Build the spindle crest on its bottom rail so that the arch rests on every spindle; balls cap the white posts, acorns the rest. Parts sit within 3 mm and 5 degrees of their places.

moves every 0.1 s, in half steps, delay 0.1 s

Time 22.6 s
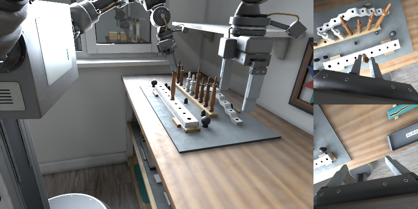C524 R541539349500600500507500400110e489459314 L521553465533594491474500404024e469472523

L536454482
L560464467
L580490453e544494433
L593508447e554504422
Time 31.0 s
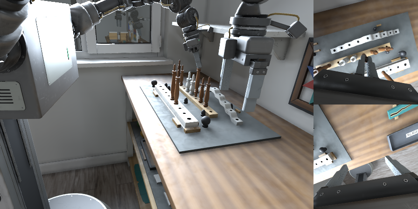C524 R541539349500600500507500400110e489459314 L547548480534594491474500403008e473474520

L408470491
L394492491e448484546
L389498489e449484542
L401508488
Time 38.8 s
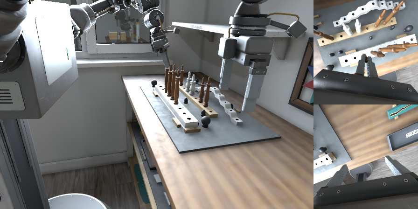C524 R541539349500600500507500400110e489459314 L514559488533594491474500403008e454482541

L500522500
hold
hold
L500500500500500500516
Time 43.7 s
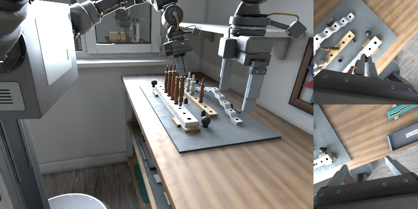C524 R541539349500600500507500400110e489459314 L526553442525594476429500429008e479474511

hold
hold
L500514498
L502530498
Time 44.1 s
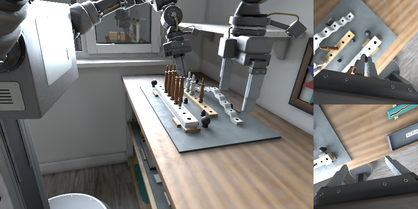C524 R541539349500600500507500400110e489459314 L526554441525594476429500429008e480475510

L502538498
L500534500
L500522500
hold
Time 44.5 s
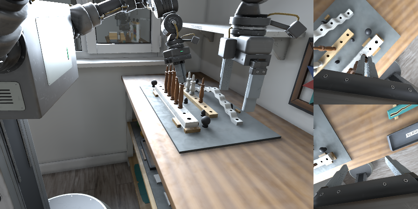C524 R541539349500600500507500400110e489459314 L526560441525594476429500429008e482479511

hold
hold
L500502500500500502516
hold
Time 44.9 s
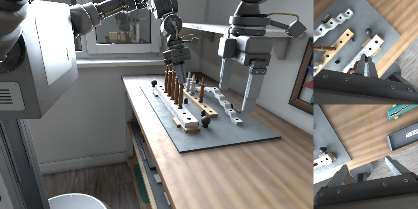C524 R541539349500600500507500400110e489459314 L526560441525594476429500429008e482479511

hold
hold
hold
hold
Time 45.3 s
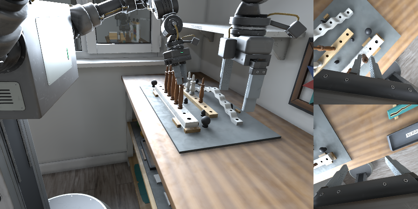C524 R541539349500600500507500400110e489459314 L526561441524594476429500429024e482479510

L500494500
L505468495
L511440493500496500500e487460488
L519438512500484500500
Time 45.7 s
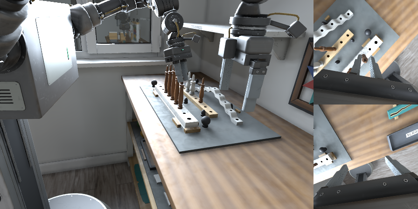C524 R541539349500600500507500400110e489459314 L528553441525594476431500428024e481475509

L526456535500474500500
L535490561500468500500
L547518578500464500506
L550536585500464500500
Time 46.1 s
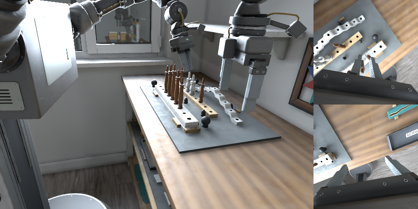C524 R540539349500600500507500400110e489459314 L534551452529594481447500415024e478474513

L552538583500466500500e499526522
L557534575500468498500
L561528560500472498500
L556532537500478500500
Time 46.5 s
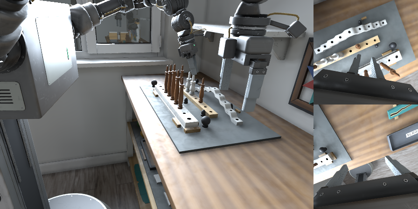C524 R540539349500600500507500400110e489459314 L546558467532594488468499405030e479480516

L548538516502486500500
L536546500
L523546495500498498500
L511530495
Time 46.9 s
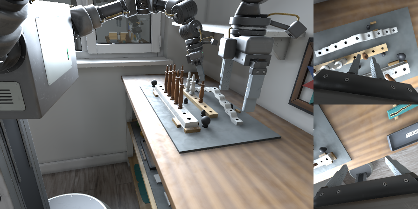C524 R541539349500600500507500400110e489459314 L554567469533594491474500403030e484486512

hold
hold
hold
hold
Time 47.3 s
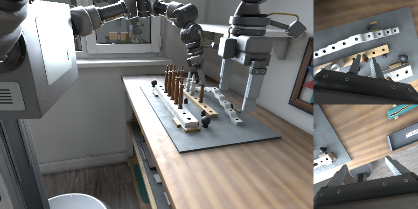C524 R541539349500600500507500400110e489459314 L554568469533594491474500403030e484487512

hold
L500500502500500500470
hold
hold
hold
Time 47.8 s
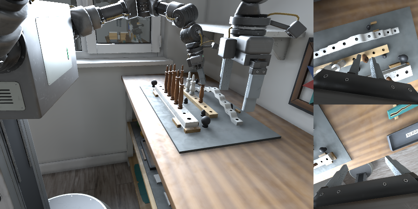C524 R541539349500600500507500400110e489459314 L554568469533594491474500403014e484487512

hold
hold
L500486498
L500460498e493470493
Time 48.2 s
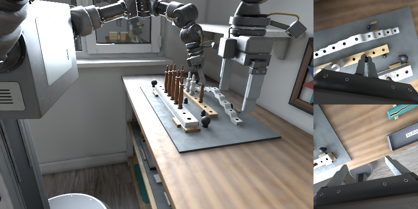C524 R541539349500600500507500400110e489459314 L554568469533594491474500403008e484487512

L493438491500504500500
L483430476500508500500
L468444452500518500500
L453470426500528500500
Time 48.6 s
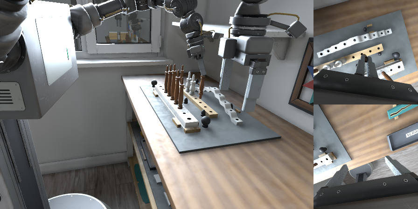C524 R540539349500600500507500400110e489459314 L551555464533594488468500405008e482479510

L440492410502536500500
L435498404500538500500e505484476
L435496404500538502500e505482472
L435498404500538502500e510486467
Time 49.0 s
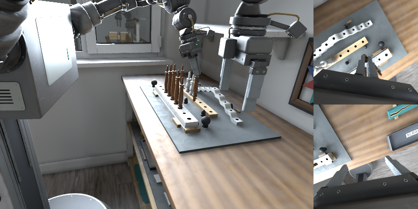C524 R541539349500600500507500400110e489459314 L537554442528594480442500419008e482475506

L442508414500534500500
L457522436498526500500
L474526463498516502500
hold
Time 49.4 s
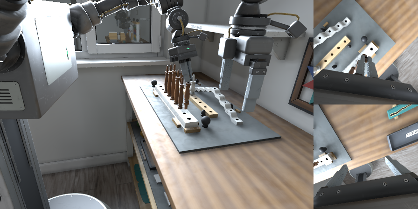C524 R541539349500600500507500400110e489459314 L530557430524594476430500429008e485476501

L496504498500502500500
hold
hold
L500514500
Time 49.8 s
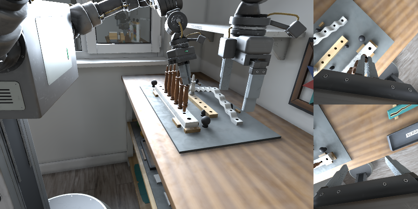C524 R541539349500600500507500400110e489459314 L529558430524594475429500430008e486477500

L502528500
L502536500
L500532500
L498522500
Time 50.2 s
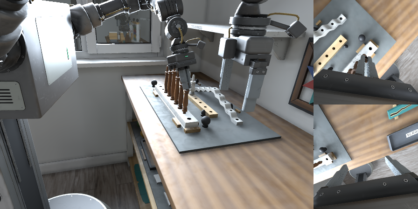C524 R541539349500600500507500400110e489459314 L529565430524594475429500430008e488481500

hold
hold
hold
L500502500500500500516
hold
